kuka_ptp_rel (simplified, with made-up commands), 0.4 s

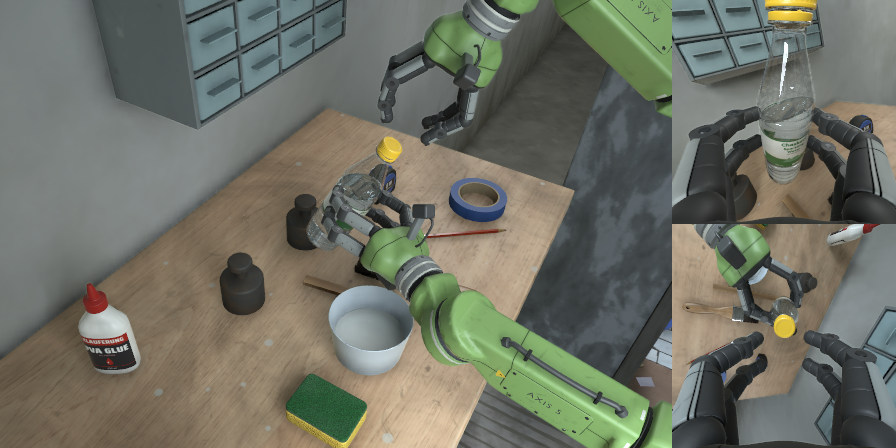R joints -43 67 4 53 140 119 129, 601 295 1211, 32 31 -89, 51 74 44, 44, tips 18 -30 147, 18 30 146, -18 30 147, -18 -30 147. L joints 27 -10 15 92 91 -30 -2, 626 357 1070, 100 3 5, 4 -95 -31, 51, tips 18 35 146, 18 -32 146, -18 -32 146, -18 34 146. Torso joints 802. Camera 79 696 1581, 66 -37 -65, -47 -88 3

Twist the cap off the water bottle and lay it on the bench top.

R: PTP_REL {A1 -0.01, A2 -1.81, A3 0.08, A4 2.88, A5 -0.91, A6 2.01, A7 21.46}
R: GRIP(43.8)
L: PTP_REL {A1 -0.17, A2 -0.64, A3 0.92, A4 0.09, A5 -2.30, A6 0.29, A7 2.42}
L: GRIP(36.0)
